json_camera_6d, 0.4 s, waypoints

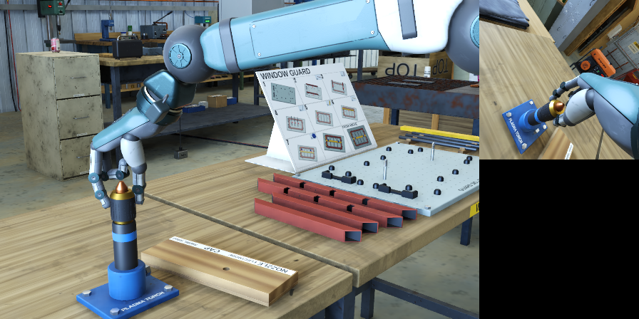R -173 55 804, 0 97 26, -93 -9 35, 10, tips 0 28 125, 30 62 125, 6 45 70. Camera 420, 0 -97 -25
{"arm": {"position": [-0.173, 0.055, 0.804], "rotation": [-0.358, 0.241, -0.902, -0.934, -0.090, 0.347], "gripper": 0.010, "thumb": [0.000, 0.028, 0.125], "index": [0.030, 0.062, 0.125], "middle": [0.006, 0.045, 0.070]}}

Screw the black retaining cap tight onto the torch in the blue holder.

{"arm": {"position": [-0.172, 0.055, 0.805], "rotation": [-0.359, 0.242, -0.902, -0.933, -0.089, 0.347], "gripper": 0.001, "thumb": [0.015, 0.035, 0.123], "index": [0.020, 0.053, 0.122], "middle": [0.006, 0.045, 0.069]}}
